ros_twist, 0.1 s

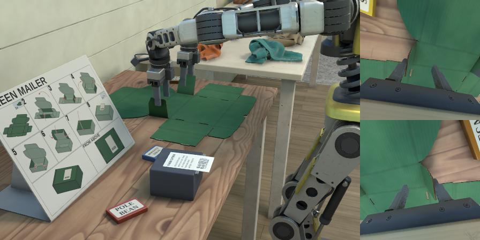R 567 -119 57, 1 12 -99, 0 -99 -12, 60. L 568 107 70, 0 -13 -99, -1 -99 13, 60. Base. Camera -26 1405 612, 35 -85 -40, -93 -38 0

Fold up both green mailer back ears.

right_twist: {linear: {x: -0.001, y: 0.033, z: -0.058}, angular: {x: 0.00, y: 0.00, z: 0.00}}
right_gripper: {position: 0.060}
left_twist: {linear: {x: 0.007, y: -0.045, z: 0.004}, angular: {x: -0.22, y: 0.00, z: 0.00}}
left_gripper: {position: 0.060}
cmd_vel: {linear: {x: 0.000, y: 0.000}, angular: {z: 0.00}}
